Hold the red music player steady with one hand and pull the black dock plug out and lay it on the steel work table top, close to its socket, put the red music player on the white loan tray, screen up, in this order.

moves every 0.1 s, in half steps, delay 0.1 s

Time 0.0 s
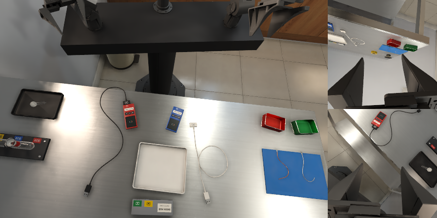C569 R436609355534573440422486439075 L583608358501563423595522520075

hold
R502502498500496504500 L494502495
R507502495497490508497 L485504490502504502494
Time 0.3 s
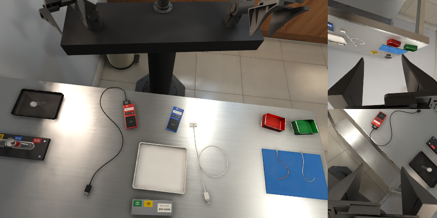C569 R436609355534573440422486439075 L583608358501564423595522520075

R511506489492478517500 L470504481502508504500
R516510486489466527500 L455508471504510504493
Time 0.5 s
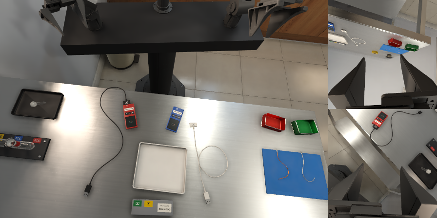C569 R436610354534573441426483435072 L581609356500564423596523519069

R520514480488456537500 L434510456503514506500
R523516476485452541495 L416510444505520509492
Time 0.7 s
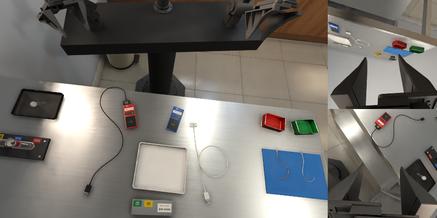C569 R438610353534574442436473428072 L576610354496565424596524515062

R525516475483448542500 L404512437505522511500
R523514472483448542500 L403514435507524511493
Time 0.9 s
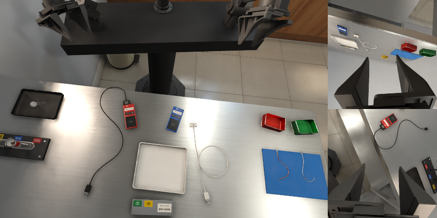C569 R440612351533576445454462420067 L568611348488566426596527509054

R523514472483448544500 L402518439507524511500
R523512470483448544495 L398518438507524511493
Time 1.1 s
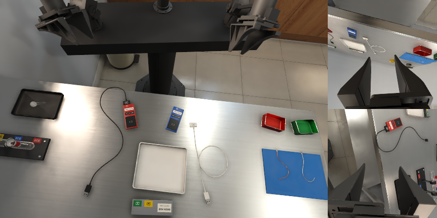C569 R442614349533578446469455416067 L561612343482567428595530504047

R523514470483448544500 L394516438507524511500
R525514471483448542500 L396516436509524511493
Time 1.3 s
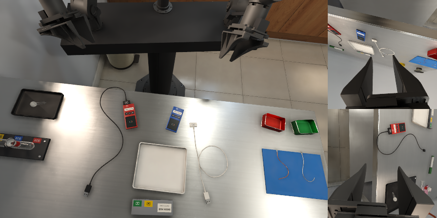C569 R445615346530580448497446416062 L549614336473568432594534496040

R525514473483448542500 L396516436509524511500
R525510473481448542495 L396518436509524511492
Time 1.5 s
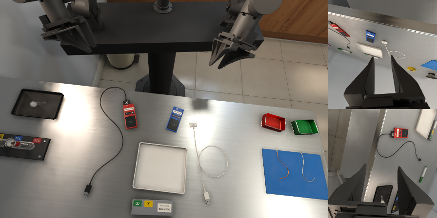C569 R447617344528581449514444418062 L542615331467568435593536491033

R523510470481446544500 L394520436509524511500
R523510470481446544500 L394518436509524511493
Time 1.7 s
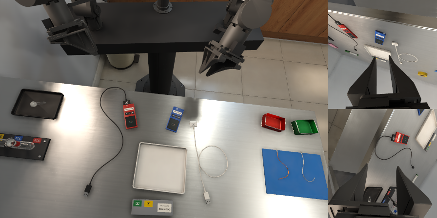C569 R450618342525582449540443428057 L530617324458568440590541483025

R523512472483448544500 L396518438509524511500
R525512473483448544496 L396518440507524511493
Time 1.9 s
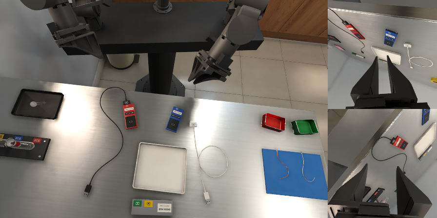C569 R452620339523583449560447440057 L520619318451568446587544478018

R528514469483446544500 L394522442509524511500
R528518465483446542500 L396524444509524511497
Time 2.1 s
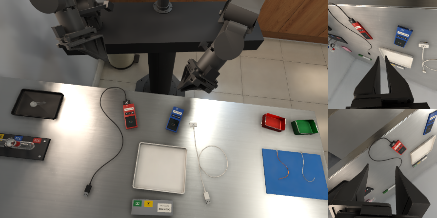C569 R454621337519583448576454455053 L510620311444567450583548472011

R531524461483446542500 L398528444509524511500
R533528457483446544497 L401536447509522509500
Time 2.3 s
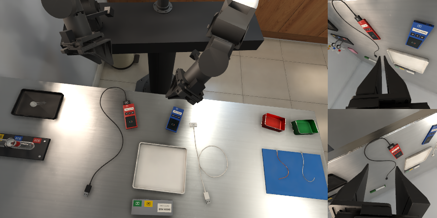C569 R456622335518583447586461467053 L503621307440566455580551468006

R538534450483446542500 L408546458509520507500
R543542440483448542500 L413556468509518507500
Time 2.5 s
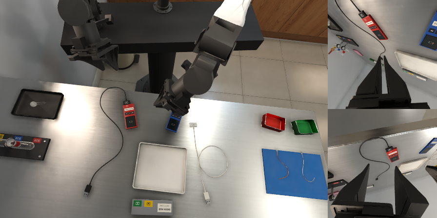C569 R459625331515583446595473485050 L494624301434564461575555463006

R541546440484456536500 L428558480508516505500
R536542450489466527500 L449552490506512503504
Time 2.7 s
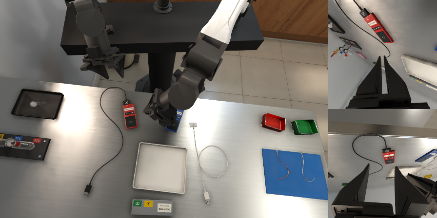C569 R463629326513582444599486503050 L485628298430563466572558460006

R524530466492478517500 L468536496504508500504
L484520500
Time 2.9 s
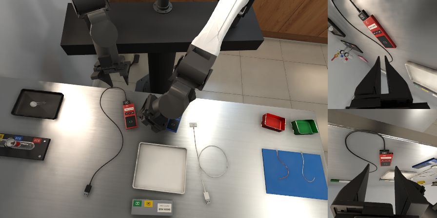C569 R466634320512581443598498517050 L479633296428563470569559458010

L494508501502502500497
hold
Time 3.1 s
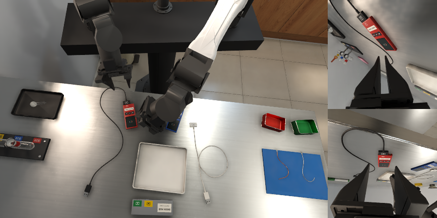C569 R467635319512581442598500520050 L478634296428563471569559458004

hold
R502500496
L498506504
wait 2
R503506490500498502500 L480518496498500502500
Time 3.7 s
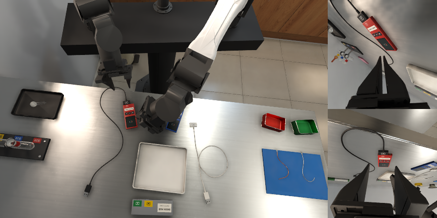C569 R467635319512581442598500520050 L478634296428563471569560458004

R506514485500496504497 L463530488494500503500
R510524479499494506500 L460542483492500503500
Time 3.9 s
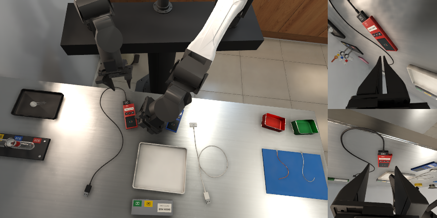C569 R467636319512581442598500520050 L477635296428562471568560458004

R509528475499496506500 L471548489496500500500
R509532475499496506500 L497566508507498491500
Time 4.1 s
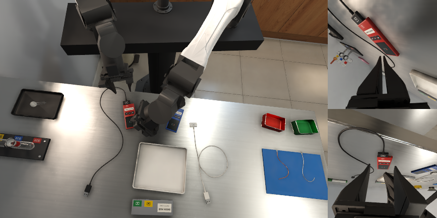C569 R468638317511581443598502522047 L473639294427561469568559456004

R508530479 L521586527516496482500
R508528483 L542612541525496471500
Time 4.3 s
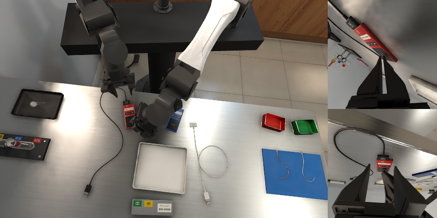C569 R469641315510581443597503522047 L472642294427561469568559456004

R508520487 L560648557534496462500
R505512491498498502500 L576686573544494453500
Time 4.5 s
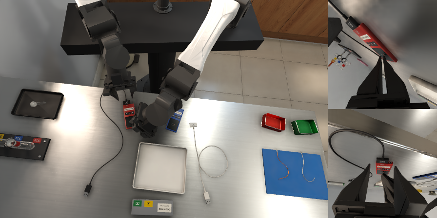C569 R469644313510581443597504523047 L473643294428562469569558456004

R503506494 L589716590551494443500
L592720593551494441500
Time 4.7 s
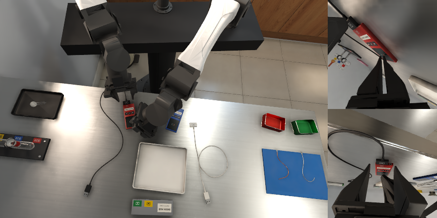C569 R469645313510581443597504523047 L473644294428563469569558457004

hold
R500502500
hold
R500500500500500500500 L500500500500500500500
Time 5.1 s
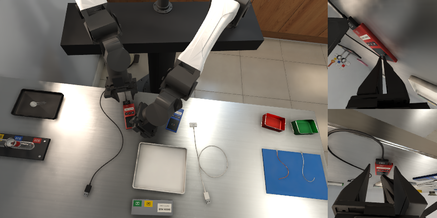C569 R470645312510581442597504523047 L473644294428563470569558457004

hold
hold
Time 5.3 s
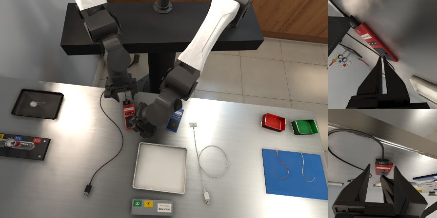C569 R469645312510581442597504523047 L472643294427561469568559456004

hold
hold
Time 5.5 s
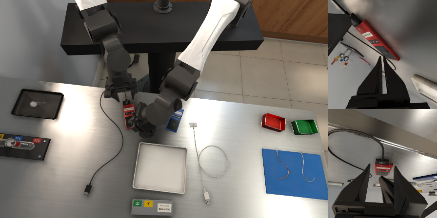C569 R470645312510581442597504523047 L471641293425559469566560455004

L506524503503494492500
L504532502503490490500
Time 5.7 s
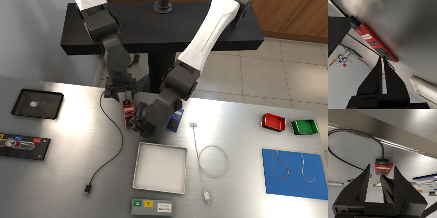C569 R470645312510581442597504523047 L472642294427561469568559456004

L519564514510490483500
L541602529519492472500
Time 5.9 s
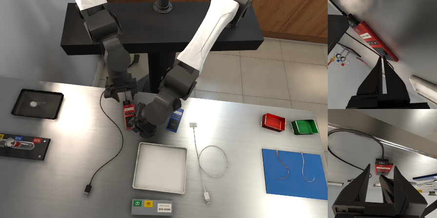C569 R470645312510581442597504523047 L471642293428561466569558457004

L559636545526492463500
L570668560533490453500
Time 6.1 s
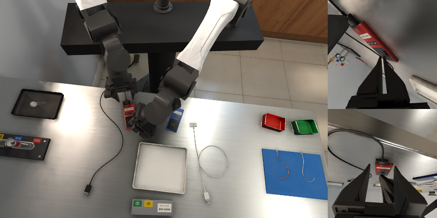C569 R470645312510581442597504523047 L472643293429561466570558458004

L578674557536490452500
hold
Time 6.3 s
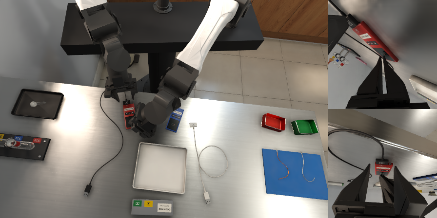C569 R470645312510581442597504523047 L472643293429561466570558458004

hold
R500512496
R501522494500500502496
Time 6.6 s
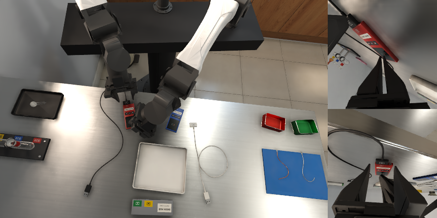C569 R469645312510581442597504523047 L472643293429561466570558458004

R500526500502500502500
R493524505504500502500
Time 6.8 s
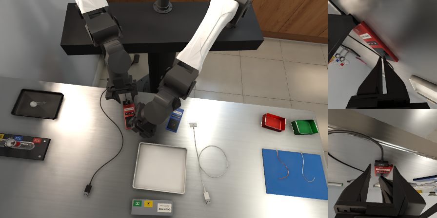C569 R470647311510581442597504523043 L472643293429561466570558458004

hold
hold
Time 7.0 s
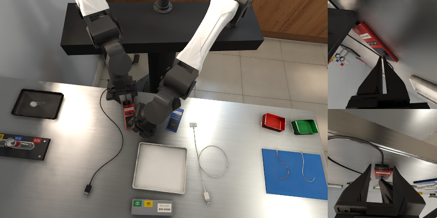C569 R469648312510581443597504523043 L472643293429561466570558458004

R498510504504500502475 L576672559
hold
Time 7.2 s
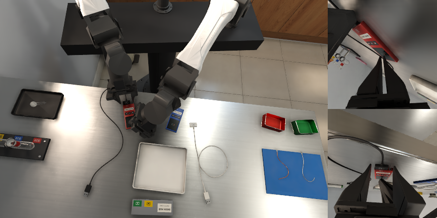C569 R469648312510581443597504523043 L472643293429561466570558458004

hold
hold
hold
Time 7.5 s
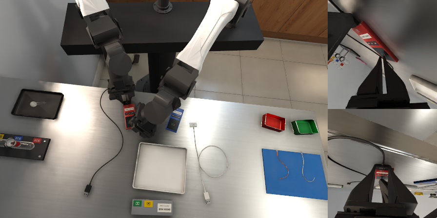C569 R469648312509581443597505523025 L472643293429561466570557458004

R498512504502498502490
hold
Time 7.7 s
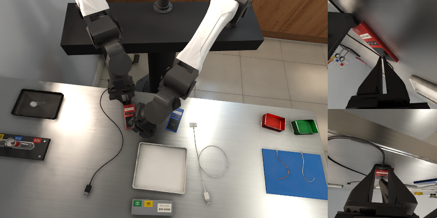C569 R470648312510581443597505523025 L472643293429561466570557458004

R496512504
hold
R495514509506500503500 L578674557535490454500
R486522535515498506500 L587676548532486451500
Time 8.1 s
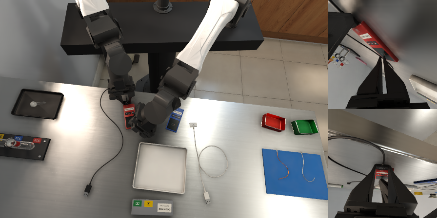C569 R470648312510581443597505523025 L472643293429561466570557458004

R473532565527498513500 L594682541530484447500
R463542595538496516500 L601686531528482445500
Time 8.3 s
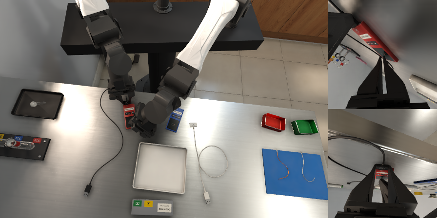C569 R470648312510582443597505523025 L472643293429561465570557458003

R450552619550496522500 L608688522527480443500
R446556637556496524500 L611688518527478443500
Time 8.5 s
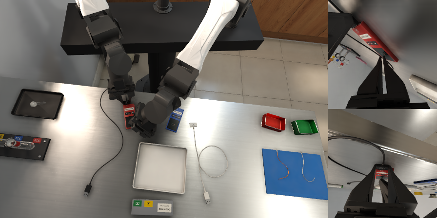C569 R469648313510582444597505524025 L472644293429561465570557458003

R439560650561496527500 L613688517525478442500
R437564654563496529500 L613688517525478442500
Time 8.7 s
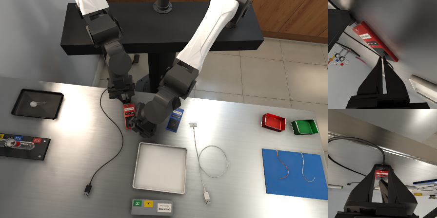C569 R469648314510583445597505524025 L472644292429562465571557458003

R441566636559496527500
R441566634
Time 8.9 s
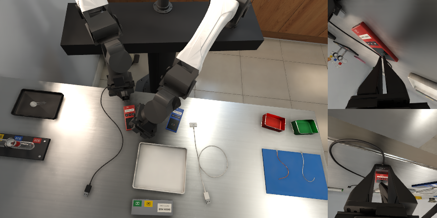C569 R468649318508585449597505524025 L473644291431561462572556458003

hold
hold
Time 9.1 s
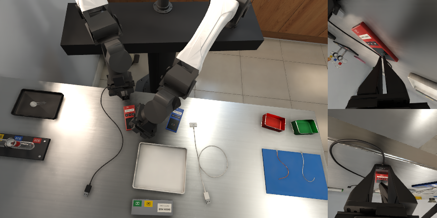C569 R468649318508586449597505524025 L473644291431561462572556458003

hold
R452554609546496521500 L592660526525484453500
R462544584534498516500 L574632524521486460500
R473534559521498510500 L558604521518490468500
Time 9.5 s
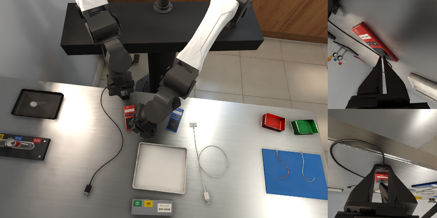C569 R468648318508586449597505524025 L473643291431561462572556458004

R484524536509500505500 L540576517515492474500
R493512511500500502500 L523548515510494481500
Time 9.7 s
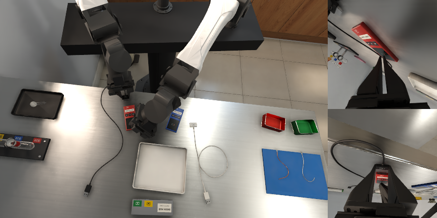C569 R468648318508585448597505524025 L473643291430561462571556458004

R501502492492500499515 L509520509507498489504
R505500491492500499500 L513498508505498491500
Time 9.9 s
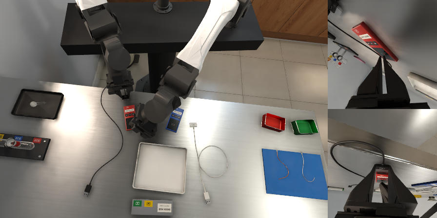C569 R468648318509584446597505523025 L472642292430561462572556458004

R504498496496500500504 L525480511505498491516
L548460521
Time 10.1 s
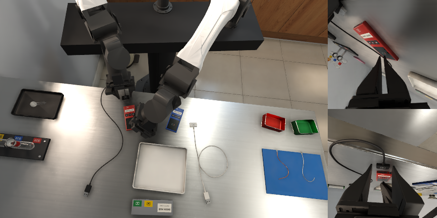C569 R468648316509582443597505523040 L473641292431562463572556459006

R500498500 L579446533501498494518
R500496500 L600438539499498494500
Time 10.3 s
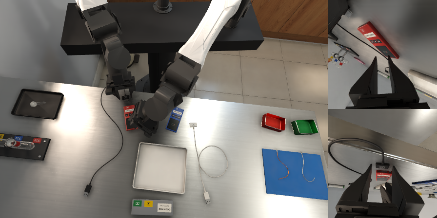C569 R468648316510581443597505523040 L475638294432564464573555459022

R502492502 L604436544496498496517
R504488500500500500503 L598444555493502491500
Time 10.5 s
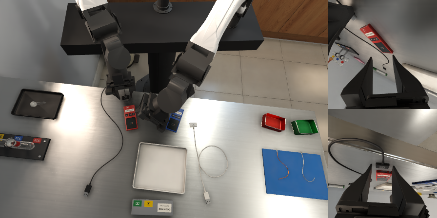C569 R468648316509582443597505523040 L485633298433565464574554460040

R502484498498500500504 L595460569492504485513
R502480496 L590474576491506477500
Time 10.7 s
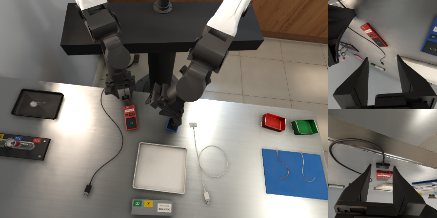C569 R468647317509582443597505523043 L494627302435566462575551459057

R503478494 L582484578489506475506
R505478492 L565488564491506477500
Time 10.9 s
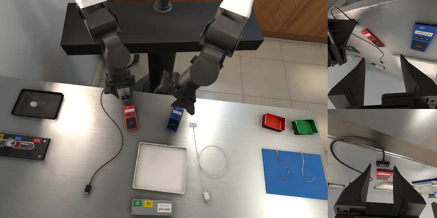C569 R468646317509582443597505523044 L503624309438569461578545456070

R507478495498500500505 L551492546492502483500
R505478491496500500500 L530496523
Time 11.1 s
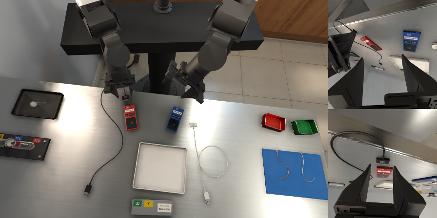C569 R468645316509582443597505523044 L507623314442571461579539453075

R506480487496500500503 L515498512498500496500
R508482483494500497500
